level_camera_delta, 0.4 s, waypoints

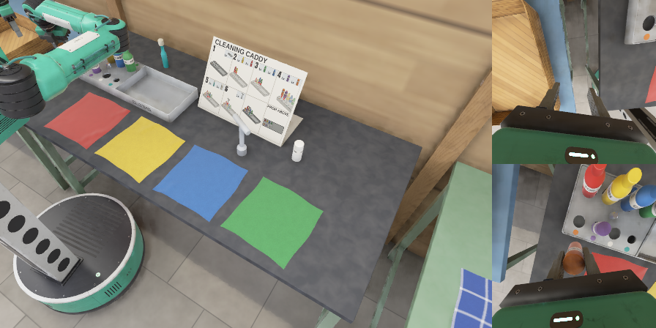R -772 830 1253, 2 98 18, 100 -1 -6, 35. L -1003 800 1350, 0 100 0, 65 0 -76, 56. Base. Camera 1008, 0 79 61, 100 0 0

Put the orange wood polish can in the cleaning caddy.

R526526564501501500465 L501500500 B500500500
